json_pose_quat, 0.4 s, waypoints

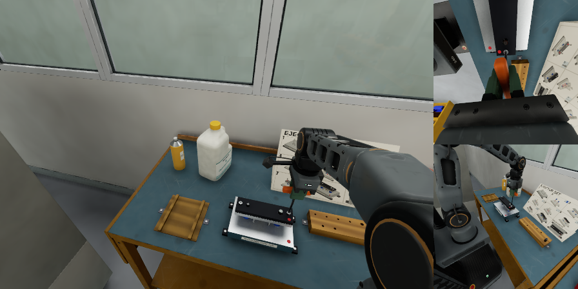R 443 8 225, 0 0 -100, 100 4 0, 15. Base. Camera 26 182 687, 79 14 -59, 17 -99 0
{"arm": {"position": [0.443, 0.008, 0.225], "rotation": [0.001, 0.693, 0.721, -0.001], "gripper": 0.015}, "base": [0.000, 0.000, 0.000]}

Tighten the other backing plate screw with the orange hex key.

{"arm": {"position": [0.444, 0.008, 0.225], "rotation": [0.002, 0.322, 0.947, 0.000], "gripper": 0.000}}
